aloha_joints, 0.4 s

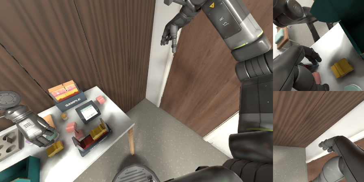R joints 108 49 -66 86 -104 98 -147, 523 -293 1284, 0 0 -100, 100 0 0, 96, tips 15 -12 123, 21 106 124, 4 106 125, -13 107 122, -28 104 102. L joints 101 70 -111 97 120 -90 -126, 351 363 963, 15 -3 -99, 83 54 11, 56, tips 15 -11 124, 24 -82 125, 6 -82 125, -10 -40 66, -21 -39 60. Torso joints 336. Base. Camera 79 -18 1433, 71 -18 -68, -24 -97 0
[1.763, 1.224, -1.941, 1.701, 2.102, -1.576, -2.198, 0.58, 0.015, -0.011, 0.124, 0.024, -0.082, 0.125, 0.006, -0.082, 0.125, -0.010, -0.040, 0.066, -0.021, -0.039, 0.060, 1.882, 0.853, -1.145, 1.499, -1.810, 1.708, -2.560, 1.00, 0.015, -0.012, 0.123, 0.021, 0.106, 0.124, 0.004, 0.106, 0.125, -0.013, 0.107, 0.122, -0.028, 0.104, 0.102, 0.336, 0.000, 0.000, 0.000]

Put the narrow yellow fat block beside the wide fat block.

[1.768, 1.245, -1.949, 1.711, 2.088, -1.568, -2.176, 0.59, 0.015, -0.011, 0.124, 0.024, -0.082, 0.125, 0.007, -0.082, 0.125, -0.010, -0.040, 0.066, -0.021, -0.039, 0.060, 1.881, 0.854, -1.145, 1.501, -1.811, 1.707, -2.559, 1.00, 0.015, -0.012, 0.123, 0.021, 0.106, 0.124, 0.004, 0.106, 0.125, -0.013, 0.107, 0.122, -0.028, 0.104, 0.102, 0.337, 0.000, 0.000, 0.000]
